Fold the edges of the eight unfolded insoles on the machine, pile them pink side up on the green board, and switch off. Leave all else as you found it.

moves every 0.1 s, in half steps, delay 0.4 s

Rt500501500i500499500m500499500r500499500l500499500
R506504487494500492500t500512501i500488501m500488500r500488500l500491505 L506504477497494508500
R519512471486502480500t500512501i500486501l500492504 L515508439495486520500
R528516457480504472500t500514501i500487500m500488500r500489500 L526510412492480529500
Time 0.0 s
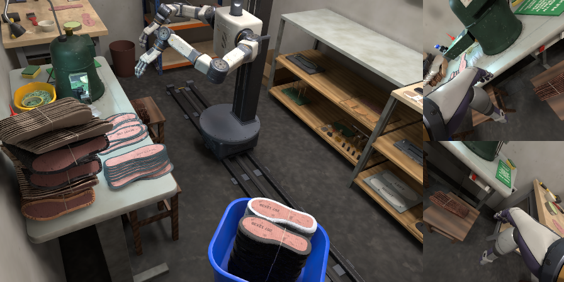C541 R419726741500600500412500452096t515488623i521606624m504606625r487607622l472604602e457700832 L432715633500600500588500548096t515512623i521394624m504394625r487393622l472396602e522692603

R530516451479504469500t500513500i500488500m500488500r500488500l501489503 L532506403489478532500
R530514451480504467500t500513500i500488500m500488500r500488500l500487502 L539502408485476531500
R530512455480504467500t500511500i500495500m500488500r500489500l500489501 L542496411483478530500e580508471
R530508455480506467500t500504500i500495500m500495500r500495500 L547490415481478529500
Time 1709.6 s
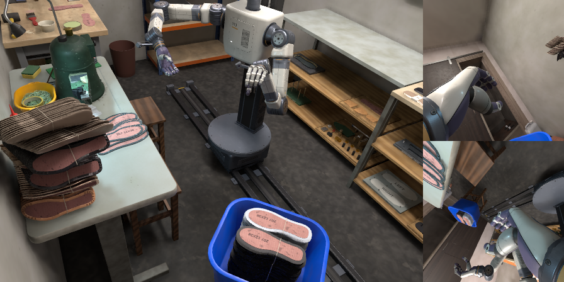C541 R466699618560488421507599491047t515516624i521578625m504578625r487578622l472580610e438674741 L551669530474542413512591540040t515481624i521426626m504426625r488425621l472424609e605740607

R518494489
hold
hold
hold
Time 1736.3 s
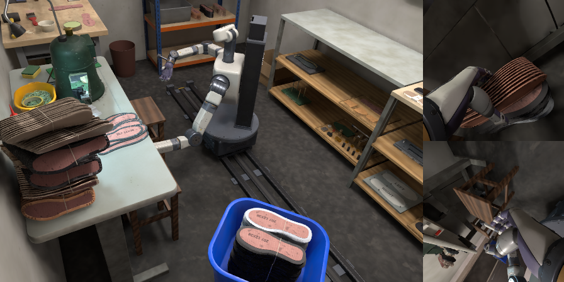C541 R430792766485469406483594472047t515516624i521578625m504578625r487578622l472580610e509783867 L386871591472595486585531543096t515514622i521394624m504393625r488393621l472402605e493833644

Lt500494500i500505500m500506500r500506500l501503501
Lt500494500i500505500m500505500r500506500l501504502
Li500504500m500505500r500506500
Lt500495500i500505500m500505500r500506500l500509502
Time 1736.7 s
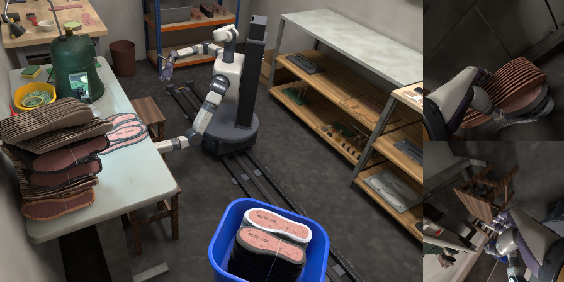C541 R430792766485469406483594472047t515516624i521578625m504578625r487578622l472580610e509783867 L386871591472595486585531543095t515510624i521399625m504400625r488400621l472404606e493833644

Lt500494500i500505500m500505500r500506500l500501500
Lt500497500i500504500m500505500r500506500
Lt499500500i500504500m500505500r499506500
Li500505500m500505500r499505500
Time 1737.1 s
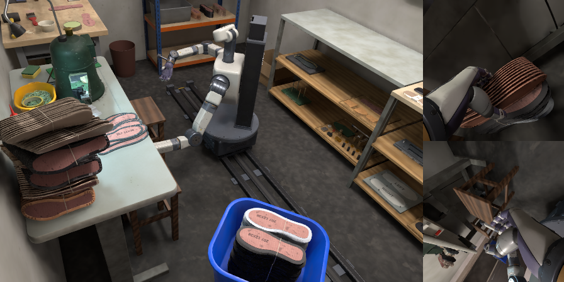C541 R430792766485469406483594472047t515516624i521578625m504578625r487578622l472580610e509783867 L386871591472595486585531543082t515503624i521406625m504406625r488408621l473408608e493833644

Lm500505500r500500501l499497499
Li500499500m500505500r500499500
Lt500491501i500502500m500501500r500501500l499498499
Lt501478501i500510500m500504500
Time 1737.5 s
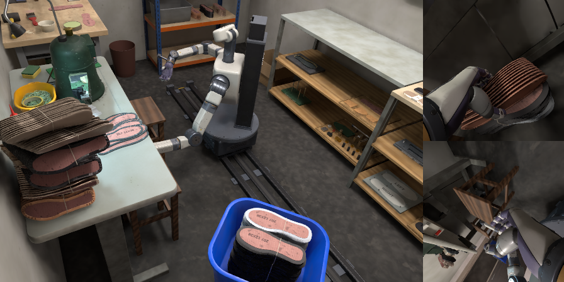C541 R430792766485469406483594472047t515516624i521578625m504578625r487578622l472580610e509783867 L386870591472595486585531543074t515501624i521412625m504414625r487414621l473412609e494833644

Lt502466499i500517499m500508499r500504500l499499500
Lt502464497i500519498m500510498r500505500l499499500
Li500520498m500511498l499500500
Ll500501500
Lt501466497r501506500
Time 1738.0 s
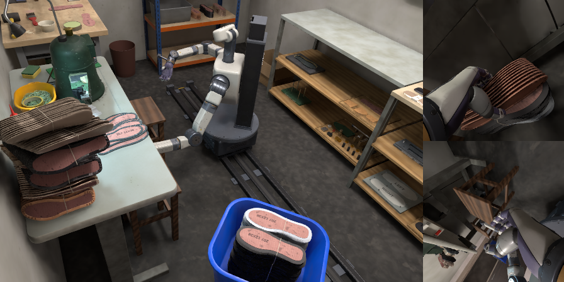C541 R430792766485469406483594472047t515516624i521578625m504578625r487578622l472580610e509783867 L386870591472595486585531543070t515499624i521413625m504415626r487414622l473412609e494833644

Ll500502500
hold
L500500500
L500490500l500502501
L502476501
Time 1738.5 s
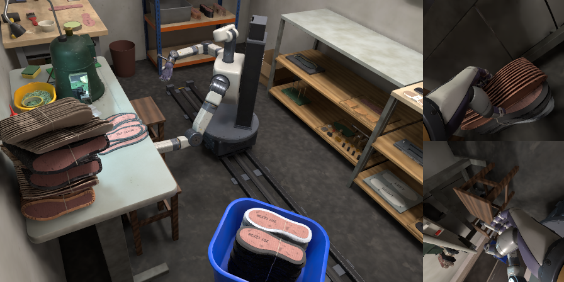C541 R430792766485469406483594472047t515516624i521578625m504578625r487578622l472580610e509783867 L386870591472595486585531543069t516498624i521413625m504415625r488414622l473412609e494833644

L502466501
L502462501t500466497l501501500
L502462501500502500500
L502462501
L500474500
